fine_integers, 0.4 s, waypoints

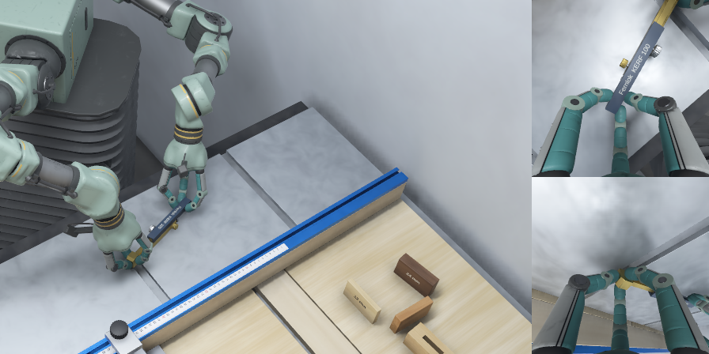R 315 -460 23, 28 7 -96, 40 90 18, 12, tips 0 -11 145, 14 8 146, -14 7 146. L 391 -291 22, 4 -43 -90, -85 -49 20, 17, tips 0 14 145, 18 -10 146, -13 -7 145. Camera 487 -1481 1540, 4 65 -76, 99 10 14
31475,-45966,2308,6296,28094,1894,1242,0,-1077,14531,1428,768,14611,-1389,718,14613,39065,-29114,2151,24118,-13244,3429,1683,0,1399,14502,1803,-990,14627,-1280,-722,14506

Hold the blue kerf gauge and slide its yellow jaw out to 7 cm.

30502,-47820,2053,6292,28094,1881,0,0,-171,14124,-170,66,13809,119,14,13804,39050,-29119,2171,24125,-13244,3431,142,100,890,14279,18,122,13626,-438,-983,14238
